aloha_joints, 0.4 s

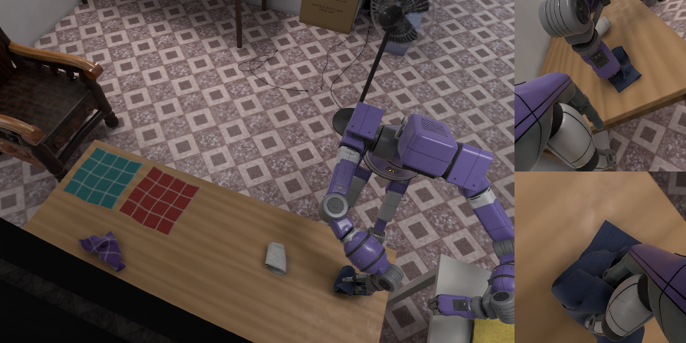R joints 109 2 -95 70 72 -95 -36, 522 -18 840, 21 -78 -59, -15 57 -81, 9, tips 16 30 124, 23 54 125, 7 54 125, -10 43 56. L joints 77 55 -28 92 96 -91 -49, 504 272 952, -1 0 -100, -26 97 0, 17, tips 15 -24 124, 15 -69 125, 7 -44 74, -10 -40 66. Torso joints 387. Base. Camera 964 -211 2184, -47 -21 -86, -43 90 1
[1.351, 0.964, -0.491, 1.614, 1.681, -1.590, -0.850, 0.18, 0.015, -0.024, 0.124, 0.015, -0.069, 0.125, 0.007, -0.044, 0.074, -0.010, -0.040, 0.066, 1.900, 0.038, -1.657, 1.214, 1.254, -1.657, -0.628, 0.09, 0.016, 0.030, 0.124, 0.023, 0.054, 0.125, 0.007, 0.054, 0.125, -0.010, 0.043, 0.056, 0.387, 0.000, 0.000, 0.000]

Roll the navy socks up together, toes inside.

[1.350, 0.964, -0.491, 1.614, 1.682, -1.590, -0.850, 0.18, 0.015, -0.024, 0.124, 0.015, -0.070, 0.125, 0.006, -0.045, 0.074, -0.010, -0.040, 0.066, 1.900, 0.006, -1.679, 1.199, 1.237, -1.675, -0.628, 0.00, 0.017, 0.043, 0.121, 0.022, 0.049, 0.123, 0.006, 0.050, 0.123, -0.010, 0.043, 0.056, 0.387, 0.000, 0.000, 0.000]
